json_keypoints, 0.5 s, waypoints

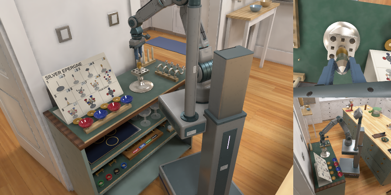R 469 222 241, -1 0 -100, -59 80 1, 29. Base. Camera -857 609 839, 79 -25 -55, -34 -94 -7
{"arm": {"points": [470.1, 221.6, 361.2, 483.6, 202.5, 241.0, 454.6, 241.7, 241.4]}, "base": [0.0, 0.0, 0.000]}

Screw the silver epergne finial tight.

{"arm": {"points": [468.3, 223.1, 361.0, 463.5, 215.4, 240.9, 473.3, 232.9, 241.1]}}
